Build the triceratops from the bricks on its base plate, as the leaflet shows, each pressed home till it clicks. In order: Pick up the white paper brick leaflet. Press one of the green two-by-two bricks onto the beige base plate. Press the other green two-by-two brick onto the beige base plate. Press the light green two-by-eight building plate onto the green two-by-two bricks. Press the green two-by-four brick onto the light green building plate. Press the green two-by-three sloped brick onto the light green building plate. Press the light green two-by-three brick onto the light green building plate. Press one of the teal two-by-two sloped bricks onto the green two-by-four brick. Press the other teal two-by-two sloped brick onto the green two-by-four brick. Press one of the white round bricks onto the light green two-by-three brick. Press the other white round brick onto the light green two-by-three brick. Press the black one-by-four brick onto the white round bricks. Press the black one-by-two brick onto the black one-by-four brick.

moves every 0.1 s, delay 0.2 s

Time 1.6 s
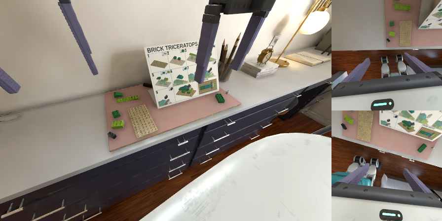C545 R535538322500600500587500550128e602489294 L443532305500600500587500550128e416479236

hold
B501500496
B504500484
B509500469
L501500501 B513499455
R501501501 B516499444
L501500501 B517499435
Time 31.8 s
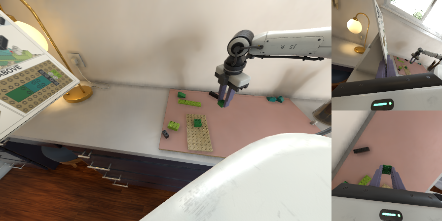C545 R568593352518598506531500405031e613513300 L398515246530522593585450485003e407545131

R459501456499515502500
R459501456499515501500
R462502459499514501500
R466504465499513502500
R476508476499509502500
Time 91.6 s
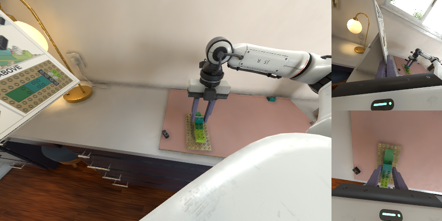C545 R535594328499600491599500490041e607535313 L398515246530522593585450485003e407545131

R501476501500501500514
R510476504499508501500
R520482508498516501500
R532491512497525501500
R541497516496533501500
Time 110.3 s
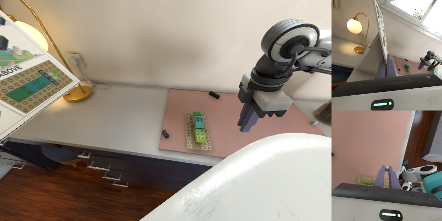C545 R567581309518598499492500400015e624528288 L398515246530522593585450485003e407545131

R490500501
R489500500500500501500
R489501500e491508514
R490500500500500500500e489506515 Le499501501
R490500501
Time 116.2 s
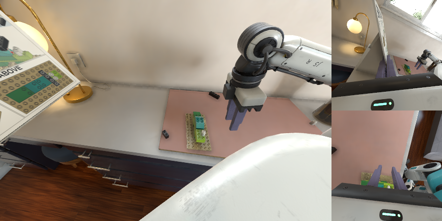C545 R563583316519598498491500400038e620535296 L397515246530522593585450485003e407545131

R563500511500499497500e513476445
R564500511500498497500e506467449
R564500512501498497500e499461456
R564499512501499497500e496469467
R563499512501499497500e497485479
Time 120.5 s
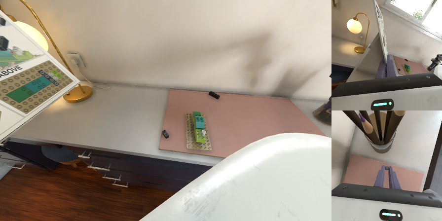C545 R670583333531595500498500400015e629520261 L398515246530522593585450485003e407545131

R440501490499501501500e499496491
R439501490e500499495
R438501490500502502500
R438501490
R439501490499501501500
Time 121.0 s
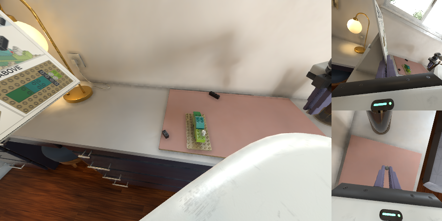C545 R640581328532595499497500400015e628518254 L398515246530522593585450485003e407545131

R439501491499501501500e498494519
R439501491e496490524
R438501490499501501500e495490530
R438501490e492491537
R440502490499501502500e489492541
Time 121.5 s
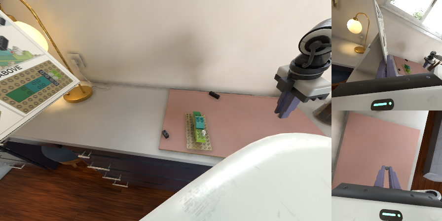C545 R607581323532595499495501400015e628515262 L398515246530522593585450485003e407545131

R447502491499502502500e490504543
R454502493
R459501494
R470501496e488539542
R482502497500501501500e490515522
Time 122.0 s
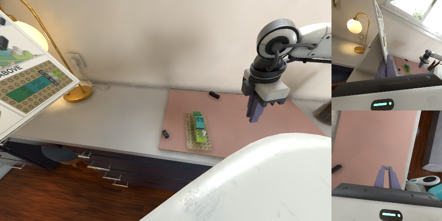C545 R577581319532595498493500400015e623516285 L398515246530522593585450485003e407545131

R487501497e492482506
R486500497e490462500
R485499498e487462501
R485500498
R486500498
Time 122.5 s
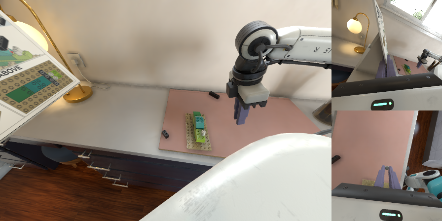C545 R566581317531595498492500400015e617517297 L398515246530522593585450485003e407545131

R487500498
R484500498
R469500496500501500500
R451500493e446459522
R444501491500501501500e442468523
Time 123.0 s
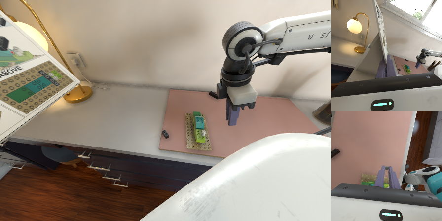C545 R558581316531595498492500400015e609504299 L398515246530522593585450485003e407545131

R449502491e449483520
R464507493499501502500e467499519
R479511496e483510517
R491508499e495509510
R498503500
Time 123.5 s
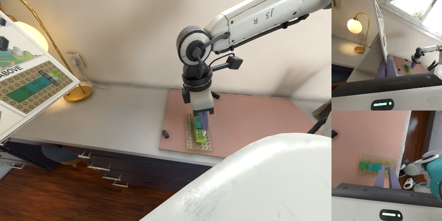C545 R533582312532595497491500400015e581489311 L398515246530522593585450485003e407545131

hold
hold
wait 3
R499500501
R498502501e500507505
R499508501e501513509
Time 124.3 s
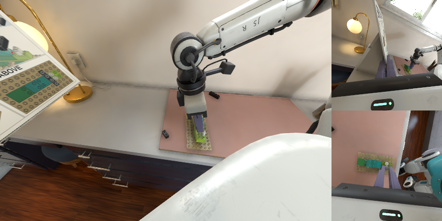C545 R530585312531595497490500400015e579491314 L398515246530522593585450485003e407545131

R500512501e499511508
R501511500e499506505
R502509499
R502507500
R501505500
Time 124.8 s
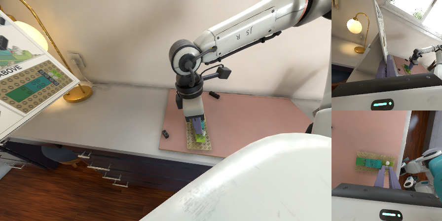C545 R530588312531595497490500401015e579495317 L398515246530522593585450485003e407545131

R500502499
R500501498
R501501500
hold
R501500502
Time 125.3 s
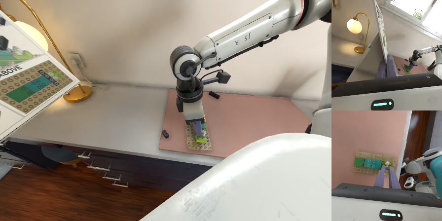C545 R530591312531595497490500400015e578496317 L398515246530522593585450485003e407545131

R499501502
R498501501
R498501499
R499502498
R501503498
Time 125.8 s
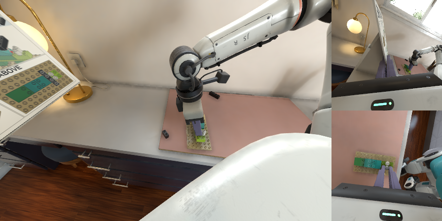C545 R530591312531595497490500401015e578496318 L398515246530522593585450485003e407545131

R501506499
R501508500
R501507500
hold
hold
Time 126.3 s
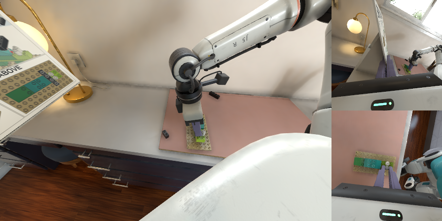C545 R530592312531595497490500400015e577496318 L398515246530522593585450485003e407545132

R501504500
R501501500500500501510
R501500500
hold
hold
R500498500
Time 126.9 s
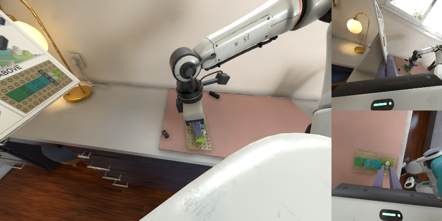C545 R530592312531595497490500400018e578496318 L398515246530522593585450485003e407545131

R500488500
R501479502500500500540
R508479513500496500540
R515485527500492501540
R523493540500488502500e533520495
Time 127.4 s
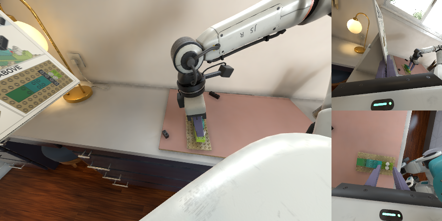C545 R531586313530595498491500400057e580495316 L398515246530522593585450485003e407545132

R528498548500485502500e535526495
R529500551500484502500e531525494
R529500552500484502500e526523494
R530501552500484502500
R530501553501484502500
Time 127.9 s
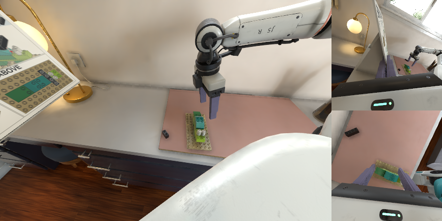C545 R544583337525597504516499401086e597505312 L397515246530522593585450485003e407545131

R529500552501484502500
R529500552500484501500
R529500553500484501500
R529500552500484502500
R527502548500484502500e495504506
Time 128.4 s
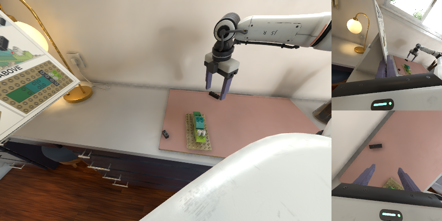C545 R561583365519598508545499411086e605514310 L398515246530522593585450485003e407545131

R523506542500486501500e492505509
R516515530501491500500e493505508
R508523517501496500500
R503524508
R500520503
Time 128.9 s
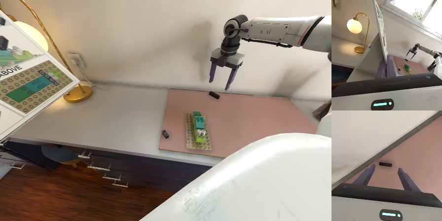C545 R573588386513599510564499423086e602516313 L397515246530522593585450485003e407545131

R500512500
hold
hold
hold
hold
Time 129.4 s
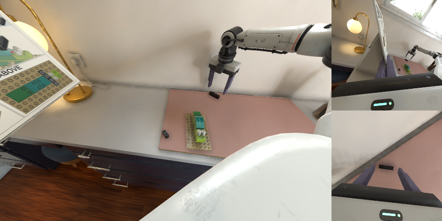C545 R574595387513598511564500423086e601518314 L397515246530522593585450485003e407545131

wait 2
R499512501
R499523501
R500525500
R500520500500500500460
R500511500500500500460
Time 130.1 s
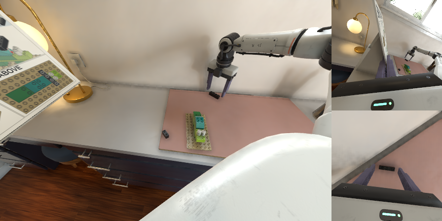C545 R573601387513598511564500423086e601519315 L398515246530522593585450485003e407545131

R500503500500500500460
hold
R500500499500500500460
R500500500500500500490
R500498500500500500490
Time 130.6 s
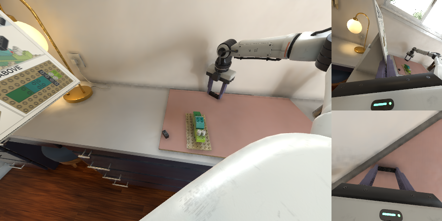C545 R573605387514598511564500424063e600520316 L398515246530522593585450485003e407545131

R500488500500500500490
R500476500
R500469500
R500468500e503496496
R500467500500500500500e502496497
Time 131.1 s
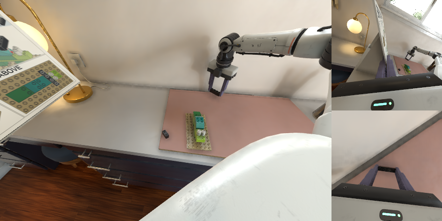C545 R573600387513598511564500424063e600519315 L398515246530522593585450485003e407545131

R500469497500502500500e500491497
R495476489500511500500
R490486479500520500500
R485494470499528500500
R482498464499533500500
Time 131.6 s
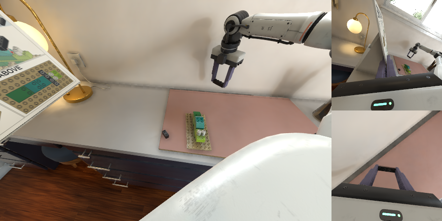C545 R572583384514598510555501417063e601515313 L398515246530522593585450485003e407545131

R481500462499535500500
R481501462499536500500e502500498
R481500462500536501500
R480501462500536501500
R480500462499536501500
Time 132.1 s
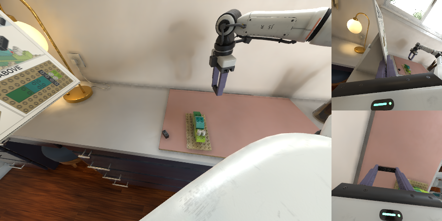C545 R562582366518598501502500400063e602512311 L398515246530522593585450485003e407545131

R480500462499535500500
R479500462499535500500
R479500462499536501500
R479500462499536501500e505502496
R479500463500536501500
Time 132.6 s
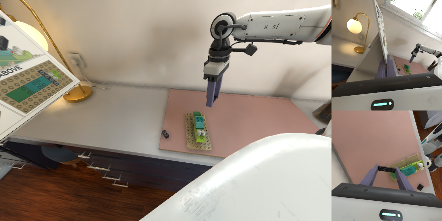C545 R550582343514598489433501425063e603511310 L398515246530522593585450485003e407545131

R478500463500536501500
R479500464499535500500
R481501468499534500500
R483503473499531501500
R488507480499521501500e504505499
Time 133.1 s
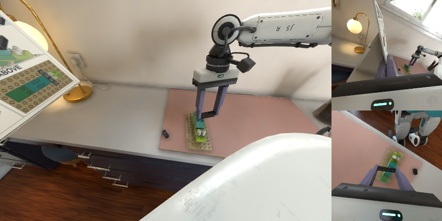C545 R539582325504599484403501477063e606510307 L397515246530522593585450485003e407545131

R493510487500510500500
R497508494500503500500
hold
hold
hold
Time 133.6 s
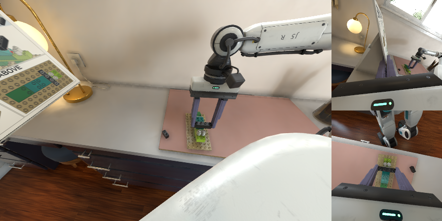C545 R534586315499599483400500510063e606510306 L398515246530522593585450485003e407545131

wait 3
R500500501
R500502502
R500507502
R500512501
R500512499
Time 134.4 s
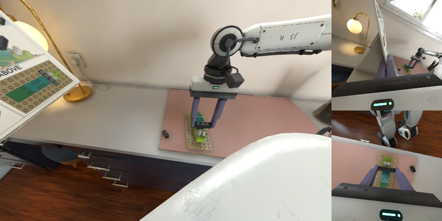C545 R534586316498599483400500510063e606510307 L398515246530522593585450485003e407545131

R500508499
R500506499
R500505499
R500503500
R499501500
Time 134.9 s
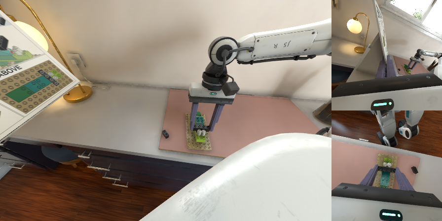C545 R534591315498598483400500510063e606511307 L397515246530522593585450485003e407545131

R500501499
hold
R502501499
R502501500
R501501501
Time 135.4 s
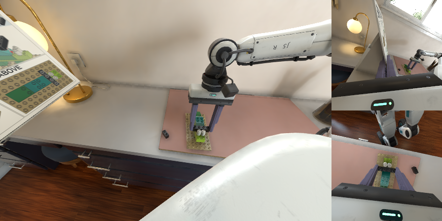C545 R533592315498599483400500510063e606511308 L398515246530522593585450485003e407545131

R500502502
R499503501
R498504501
R499506500
R500508500
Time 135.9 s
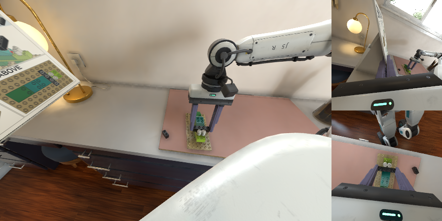C545 R534592316499598483400500510063e606511308 L398515246530522593585450485003e407545131

R501509500
hold
hold
R501505500
R501501500500500500510
R501500500
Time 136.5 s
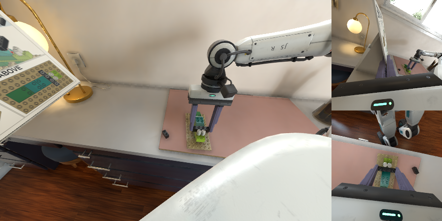C545 R534593316499598483400500510063e606511308 L398515246530522593585450485003e407545132

hold
hold
hold
hold
R499498500
